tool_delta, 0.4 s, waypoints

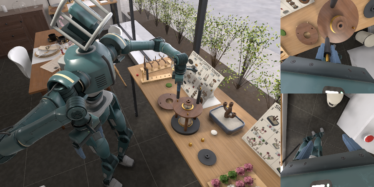R -234 622 418, 0 100 0, -51 0 -86, 97. L 193 754 898, 1 100 1, -25 1 -97, 19. Base. Camera 1053, -4 66 75, 100 7 0

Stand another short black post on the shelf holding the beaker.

L499499509500500500490 B500500500
